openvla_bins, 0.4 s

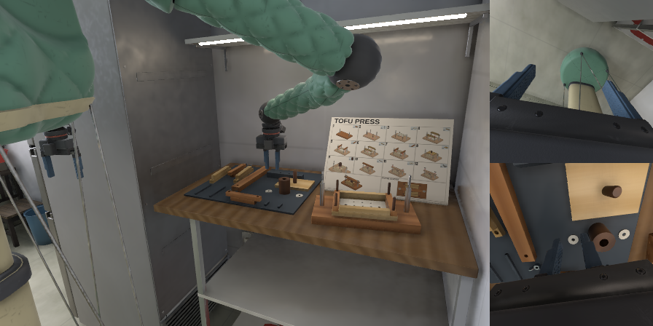R 107 12 1219, 5 96 28, 93 6 -37, 30. L -604 38 1043, 5 96 28, 96 3 -27, 110. Base. Camera 1265, -5 -96 -28

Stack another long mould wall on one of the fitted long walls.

78 128 182 127 132 129 70 128 128 128 128 128 128 255 128 128 128
